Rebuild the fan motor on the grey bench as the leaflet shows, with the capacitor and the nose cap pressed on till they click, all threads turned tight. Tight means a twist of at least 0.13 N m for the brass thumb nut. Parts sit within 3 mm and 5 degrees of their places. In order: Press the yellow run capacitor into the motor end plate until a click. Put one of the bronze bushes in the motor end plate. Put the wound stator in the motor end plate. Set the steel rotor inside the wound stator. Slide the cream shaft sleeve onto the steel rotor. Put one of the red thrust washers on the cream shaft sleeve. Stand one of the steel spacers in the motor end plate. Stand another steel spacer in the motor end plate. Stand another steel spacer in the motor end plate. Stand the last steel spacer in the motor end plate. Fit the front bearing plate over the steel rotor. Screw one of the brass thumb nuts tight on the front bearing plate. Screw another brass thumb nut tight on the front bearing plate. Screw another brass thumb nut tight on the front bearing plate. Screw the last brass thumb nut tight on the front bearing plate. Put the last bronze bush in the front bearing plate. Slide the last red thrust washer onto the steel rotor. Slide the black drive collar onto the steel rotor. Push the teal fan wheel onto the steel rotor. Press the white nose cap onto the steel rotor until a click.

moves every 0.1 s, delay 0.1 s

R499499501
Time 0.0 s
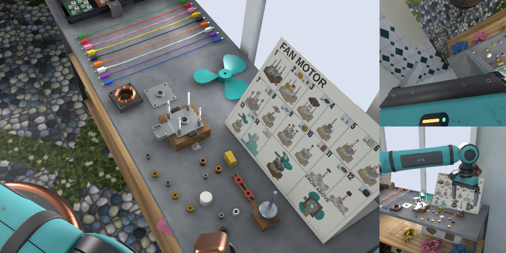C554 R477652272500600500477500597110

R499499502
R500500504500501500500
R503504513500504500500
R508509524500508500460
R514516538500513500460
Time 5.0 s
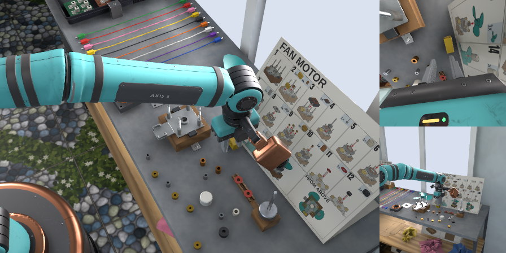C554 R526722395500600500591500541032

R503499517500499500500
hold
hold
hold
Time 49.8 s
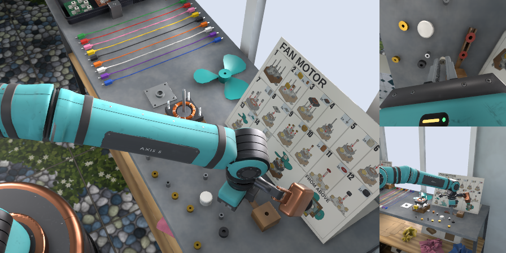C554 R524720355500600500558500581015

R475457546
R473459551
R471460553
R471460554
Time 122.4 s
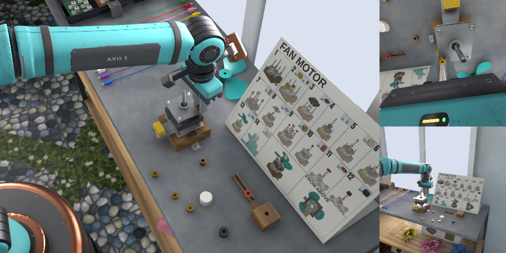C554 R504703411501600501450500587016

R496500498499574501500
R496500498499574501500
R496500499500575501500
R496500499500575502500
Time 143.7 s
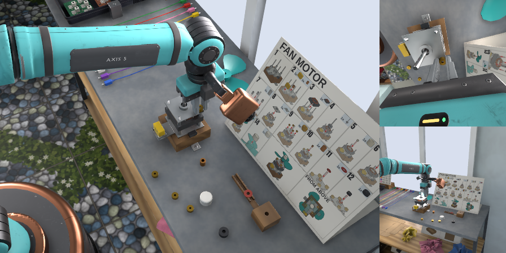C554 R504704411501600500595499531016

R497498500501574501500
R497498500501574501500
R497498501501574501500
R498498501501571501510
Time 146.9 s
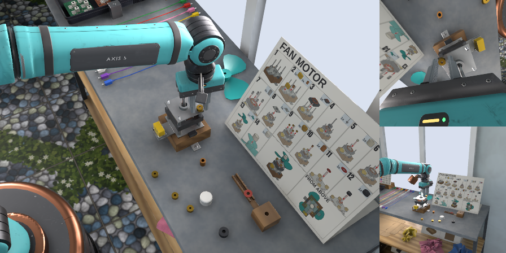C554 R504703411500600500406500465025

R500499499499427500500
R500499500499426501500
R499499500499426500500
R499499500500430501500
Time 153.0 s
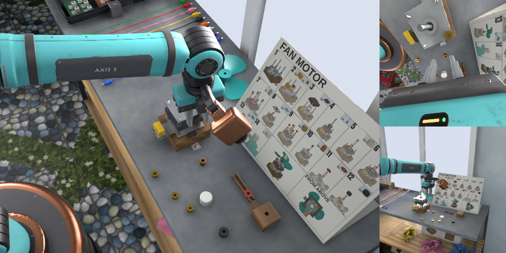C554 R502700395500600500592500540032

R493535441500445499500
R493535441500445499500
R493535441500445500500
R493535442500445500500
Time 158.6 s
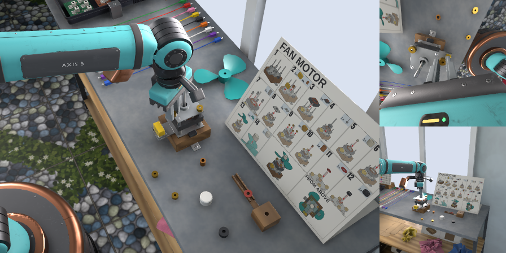C554 R486696402500600500454500411016

R490504536500449500500
R491506532500455500500
R493507526501463500500
R495507517501476500500
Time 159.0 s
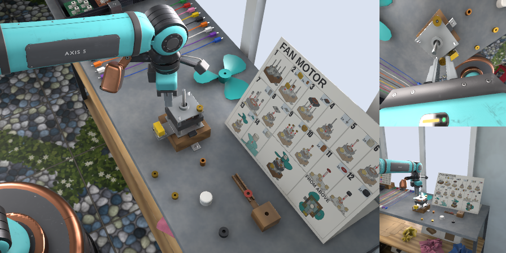C554 R484698414500600499508499400016

R497505509501486500500
R498502504500494500500
hold
R499499500500499500500
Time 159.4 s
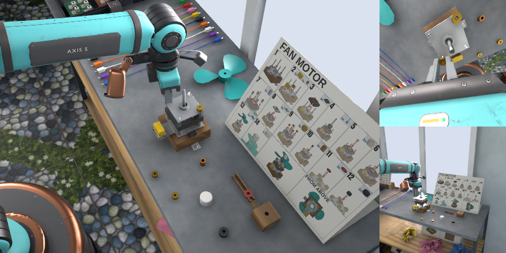C554 R483700417500600500525500403016

hold
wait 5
R500498498
hold
hold
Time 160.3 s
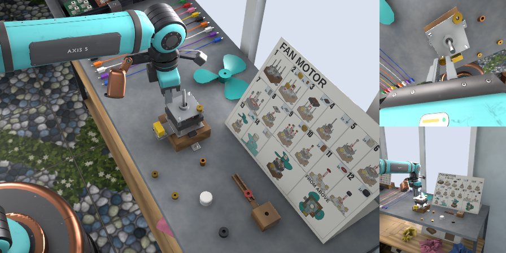C554 R483700417500600500525500403016

R499499499
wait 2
R499501500
R499503500
R499504500
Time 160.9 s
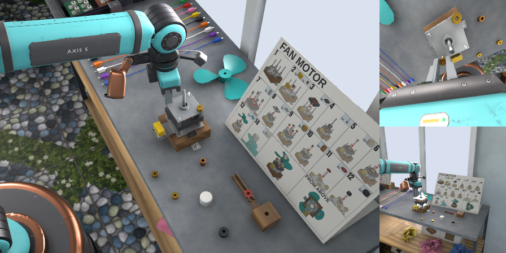C554 R483700417500600500525500403016

R499504499
R499503499
hold
hold
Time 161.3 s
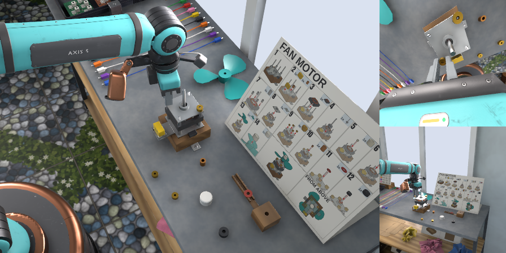C554 R483702417500600500525500403016

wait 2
R499501499
R499503499500503500500
R499504499500523500500
R499502500500545500500
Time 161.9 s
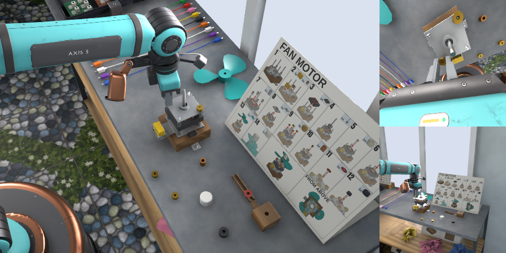C554 R483703417500600500524500403016

R499500499500564500500
R499500499500572500500
R499500499500574500500
R499500499500574500500
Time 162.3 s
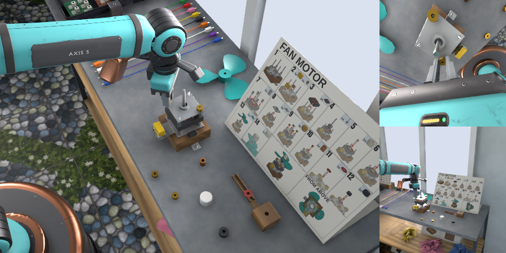C554 R483703417500600500467500406016

R499500499500574500500
R499500499500574500500
R499500499500574500500
R499500499500575499500
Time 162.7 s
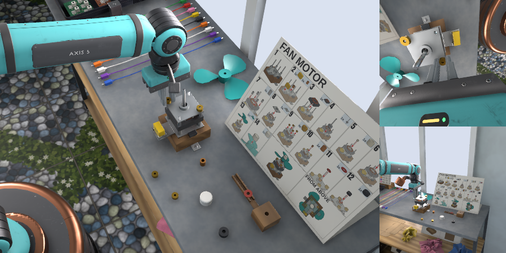C554 R483703417500600500408500461016

R499500499500575499500
R499500499500575499500
R499500499500574499500
R499500499500574500500
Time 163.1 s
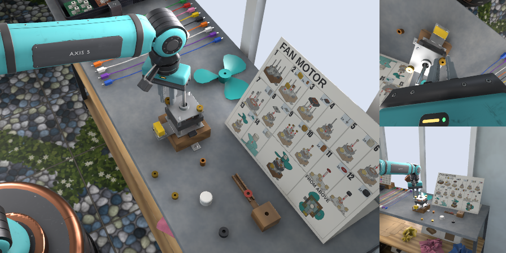C554 R483703417500600500409500542016

R498500499500574500500
R498500499500574500500
R498500499500574499500
R498500499500575500500
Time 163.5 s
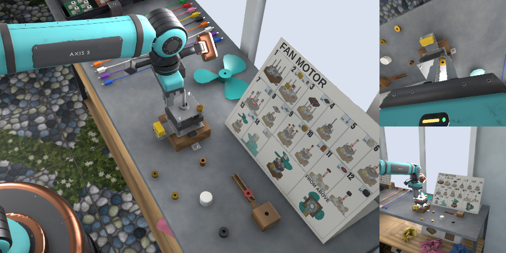C554 R483703417500600500470500595016

R498500499500575500500
R498500499500575500500
R498500499500574500500
R498500500500574501500
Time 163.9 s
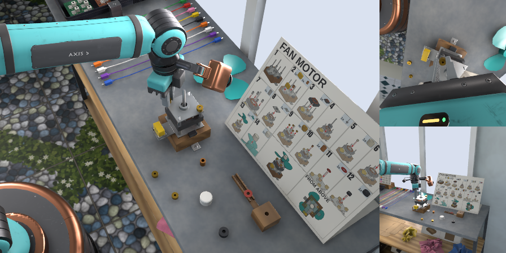C554 R483703417501600500560499580016

R498500500500574501500
R498500500500574501500
R499500500500574501500
R499500500500574501500
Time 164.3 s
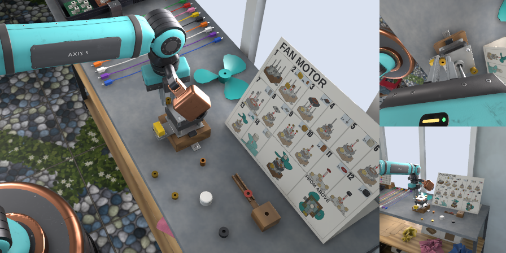C554 R483703417501600500598499520016

R499500500500575501500
R499500500500571501510
R499500500501551501509
R499499500501528500500
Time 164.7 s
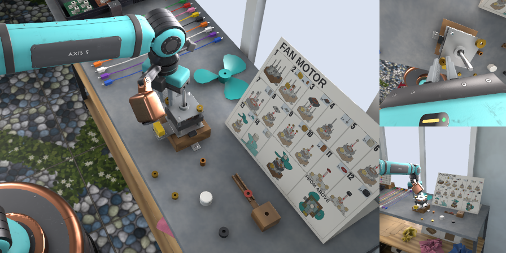C554 R483703417501600500581499441024

R499498499500510500500
R499498499500498500500
R499499499500477500500
R499499499500454500500
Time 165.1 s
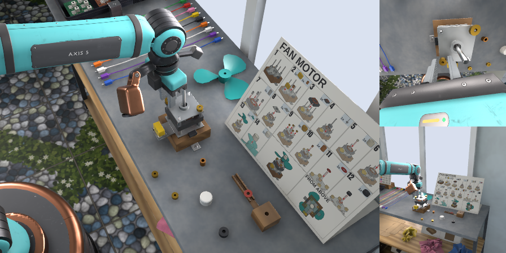C554 R483703417500600500565500424025

R499499499500436500500
R499499500500428500500
R499499500500426500500
R499499500500426500500
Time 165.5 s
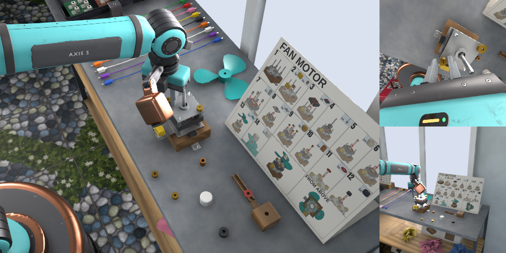C554 R483703417500600500596500472025

R499499499500426500500
R499499499500426499500
R499499499500426499500
R499498499500426499500
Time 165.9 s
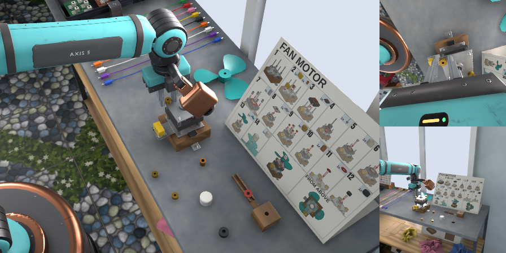C554 R483703417500600500579500561025

R499498499500426500500
R500498499500427500500
R500499500501427500500
R499499500501427500500
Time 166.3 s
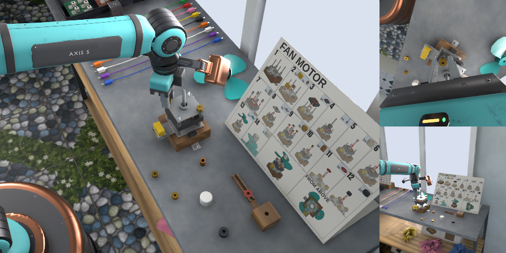C554 R483703417500600499518501598025

R499499499501426500500
R499499499500426500500
R499499499500426500500
R499499499500426500500
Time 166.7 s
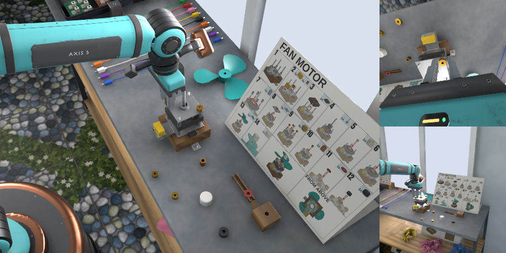C554 R483703417500600500439500579025

R499499499500426501500
R500498499500426501500
R500499500500426501500
R500499500500426500500
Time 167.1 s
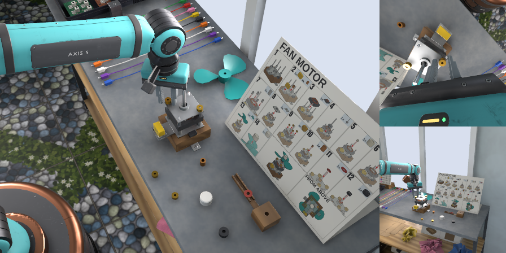C554 R483703417500600500400500508025

R499499500500427500500
R499499499500427500500
R499498499500427501500
R499499499500426501500
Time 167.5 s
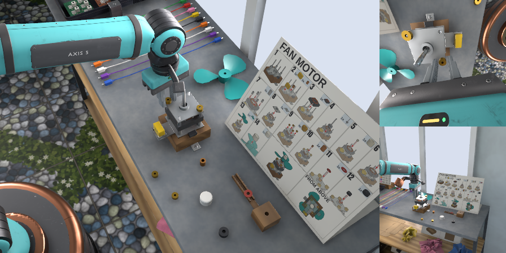C554 R483703417501600500427501432025

R499499500499426500500
R499499500499430500500
R499499499499449500500
hold
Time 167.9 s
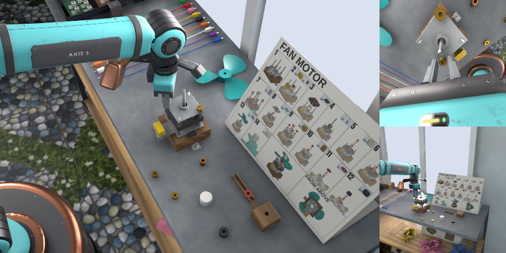C554 R483703417500600500501500400025

R500499499500490500500
R500499500500498500475
hold
hold
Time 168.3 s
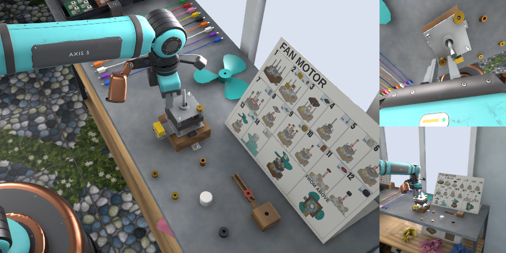C554 R483703417500600500526500403019

R499499499
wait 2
R499499499500524500500
R499499499500547500500
R499499499500566500500
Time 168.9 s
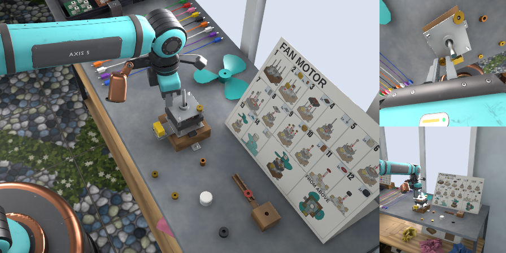C554 R483703417500600500522500403016

R499499499500572500500
R499499499500573500500
R499498499500574500500
R499498499501574499500
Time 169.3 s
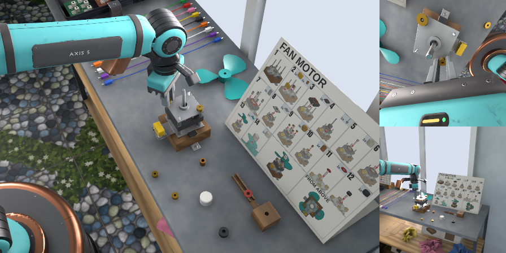C554 R483703417500600500448499415016

R499498499500574499500
R499498499500574499500
R499498499500574500500
R499498499501574499500
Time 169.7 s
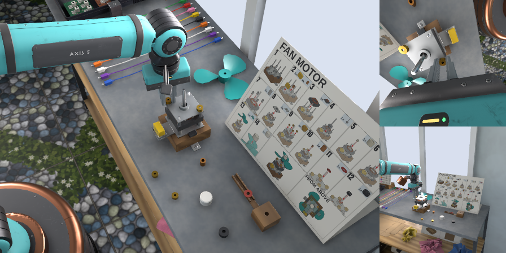C554 R483703417500600499402500481016

R499498499500573499500
R499498499500573499500
R499498499500574500500
R499498499500574499500
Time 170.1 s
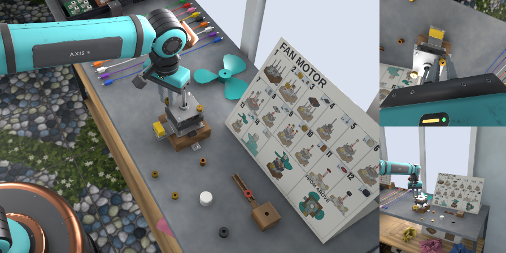C554 R483703417500600500420500560016

R499498499500574499500
R499498499500574499500
R499498499500574500500
R498498499500574500500
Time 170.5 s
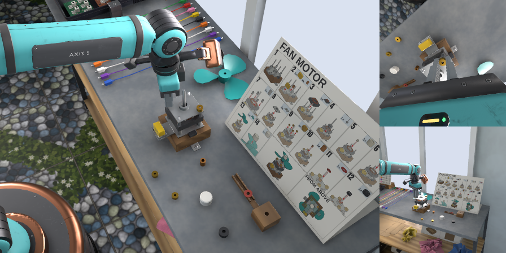C554 R483703417500600500491500600016

R498498499500574500500
R498498499500574500500
R499498499500574500500
R499498499500573501500
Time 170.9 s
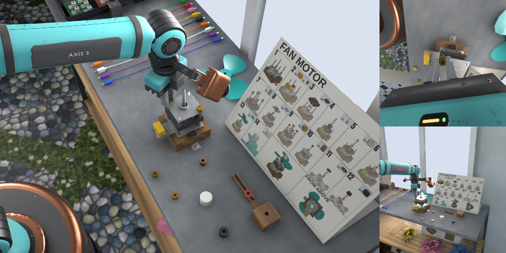C554 R483703417501600500576499565016

R499498499500573501500
R499498500500573501500
R499498500500574501500
R499498500500574501500
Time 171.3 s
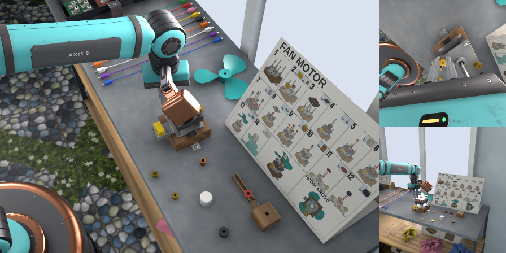C554 R483703417501600500600499499016

R499498500500570501510
R499498499500551500509
hold
R499499499
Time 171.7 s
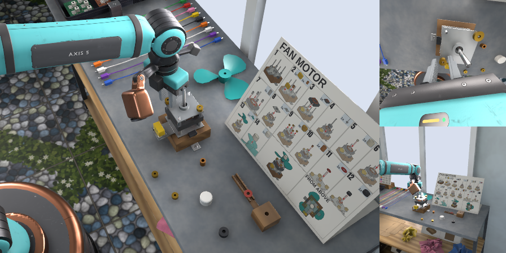C554 R483703417501600500567499426025

R499499500500498501500
R499499500500477501500
R499499500500454500500
R499499499500436500500
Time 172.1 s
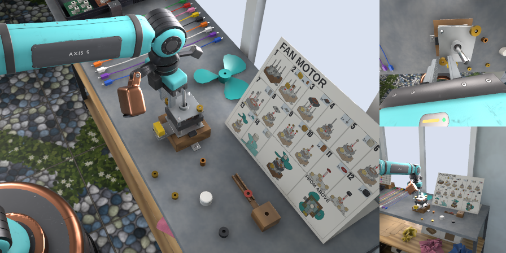C554 R483703417500600500572500431025

R499499499500428500500
R499499499500426500500
R499499499500426500500
R499499499500426500500
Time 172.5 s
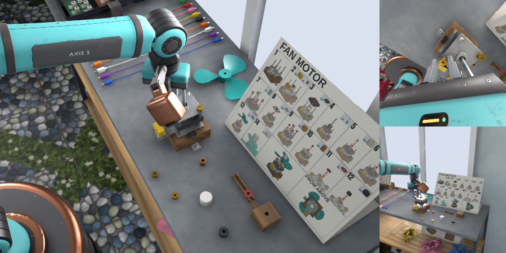C554 R483703417500600500600500492025

R499498499500426500500
R499499500500426500500
R499499500501426500500
R499499499501427500500
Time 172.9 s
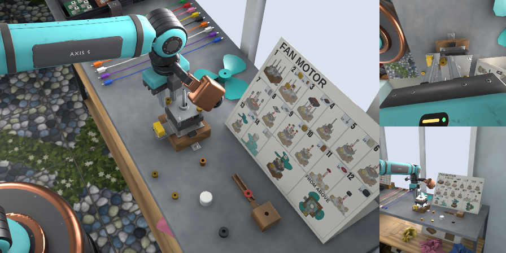C554 R483703417499600499572501569025

R499499499501427500500
R499498499501426499500
R499499499501426499500
R500498499501426500500
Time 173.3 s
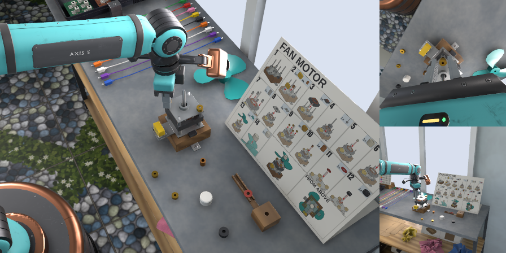C554 R483703417500600499498501600025

R500499499500426500500
R500499500500426500500
R499499500500426500500
R499499499500427500500
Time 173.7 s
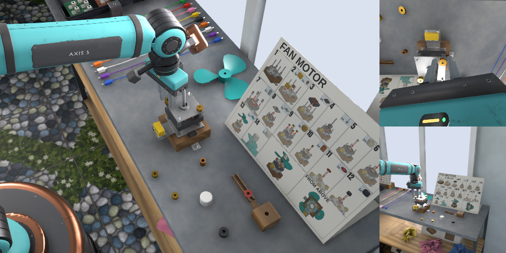C554 R483703417500600500424501565025

R499498499500427501500
R499499499500427501500
R499498500500426501500
R500499500500426500500
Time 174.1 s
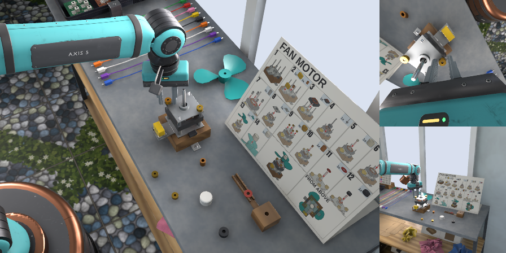C554 R483703417500600500403500477025

R500499499500426500500
R500499499500426500500
R499499499500426501500
R499499500499426500500
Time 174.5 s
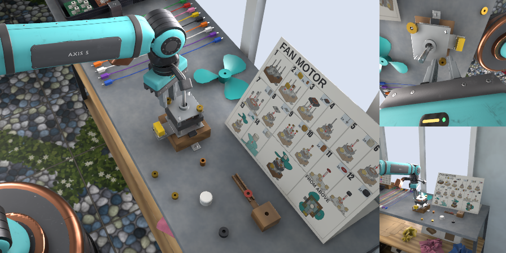C554 R483703417501600500443501418025

R499499500499430500500
R499499499499450500500
R499498499500472500500
hold
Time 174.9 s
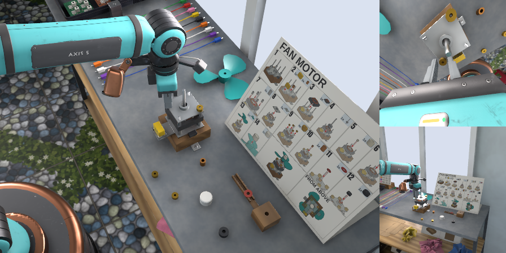C554 R483703417500600500517500402025

R499499500500498500475
hold
hold
hold
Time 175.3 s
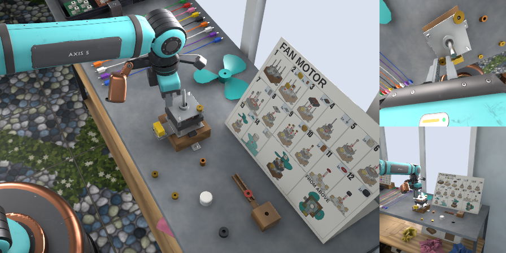C554 R483703417500600500526500403016

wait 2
R499499499500523500500
R499499499500547500500
R499499499500566500500
R499499499500572500500
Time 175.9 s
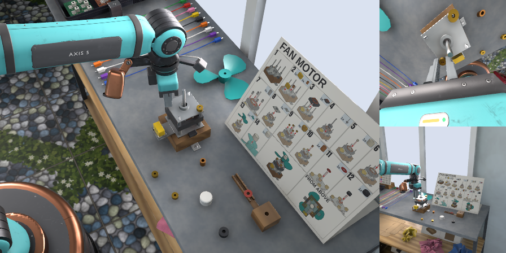C554 R483703417500600500507500400016

R499499499500573500500
R499499499500574500500
R499499499501574500500
R499499499501574499500
